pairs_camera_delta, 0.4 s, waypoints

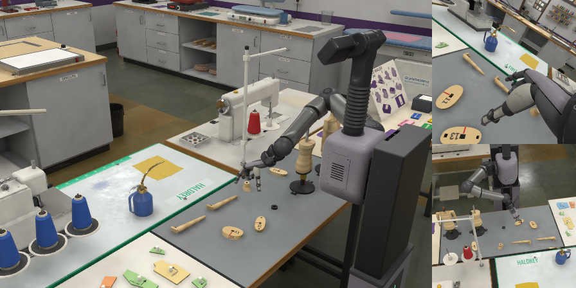R 119 157 1734, -23 97 10, -83 -25 51, 61, tips 13 -11 103, 13 89 103, 5 36 62, -9 34 56. Base. Camera 1795, 0 -90 -43

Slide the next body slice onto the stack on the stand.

position x=-55 y=+129 z=-57 rotation rx=-0.9 ry=-6.7 rz=-2.5 grip=-1 thumb thumb_x=+0 thumb_y=+1 thumb_z=+0 index index_x=+0 index_y=+0 index_z=+0 middle middle_x=+0 middle_y=+0 middle_z=-1 ring ring_x=+0 ring_y=+0 ring_z=+0 | base forward=+0 left=+0 turn_left=+0.0
